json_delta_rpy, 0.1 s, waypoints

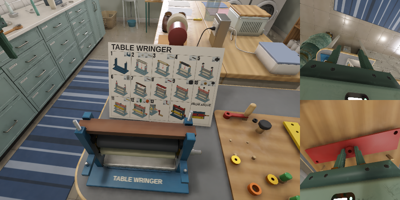R 446 -675 40, -1 0 -100, 100 -2 -1, 28. L 496 463 287, 0 1 -100, 100 5 0, 54. Base. Head 7 45. Camera 179 9 499, 70 8 -71, 12 -99 0

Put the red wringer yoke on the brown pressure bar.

{"right": {"position": {"x": -1.2, "y": 9.9, "z": 30.0}, "rotation": {"roll": -0.5, "pitch": 0.0, "yaw": -0.1}, "grip": 0.00}, "left": {"position": {"x": -0.5, "y": 0.3, "z": 0.1}, "rotation": {"roll": 0.2, "pitch": 0.0, "yaw": -0.1}}, "base": {"forward": 0.3, "left": -0.4, "turn_left": 0.0}, "head": {"pan": 0.8, "tilt": 0.2}}
